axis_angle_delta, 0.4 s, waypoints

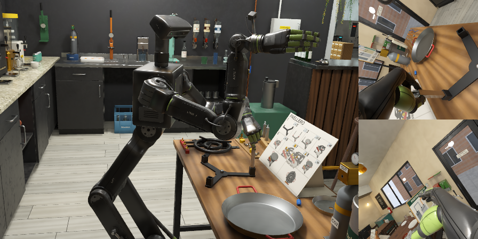R 570 -286 667, 96 24 -13, 27 -90 34, 96, tips 15 -12 123, 21 106 124, 4 106 125, -13 107 122, -28 104 102. L 463 87 152, 38 2 -92, -18 98 -5, 4, tips 16 -32 124, 16 -57 125, 7 -45 62, -10 -43 55, -22 -42 51. Base. Camera 361 -1528 734, -15 95 -28, 98 17 5

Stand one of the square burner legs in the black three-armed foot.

right position: 0.0 0.0 0.0; rotation: -0.11 -0.99 0.02 0.1
left position: 0.1 -0.1 -0.4; gripper: 0.0; thumb: 0.4 -2.7 -1.0; index: 0.4 2.5 -1.2; middle: 0.0 0.0 0.1; ring: 0.0 0.0 0.0; little: 0.1 0.1 0.1
base: 0.0 0.0 0.0
